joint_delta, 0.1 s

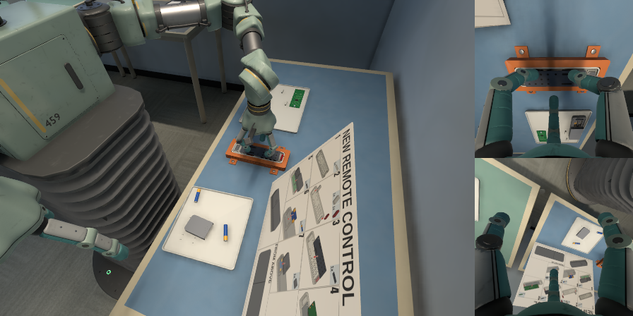R joints 101 54 -70 123 -123 141 109, 374 -254 293, 0 0 -100, 0 100 0, 142, tips 0 -82 147, 71 41 147, -71 41 147. L joints 90 45 -104 106 -124 95 -114, 475 242 59, -1 6 -100, -84 -54 -2, 54, tips 0 34 146, 31 -18 147, -30 -17 147. Torso joints 328. Base. Camera 647 -253 598, -30 59 -75, 92 39 -6

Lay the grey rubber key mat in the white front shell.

L508501501503505507497499t500500500i499501500m500500500 B500500500
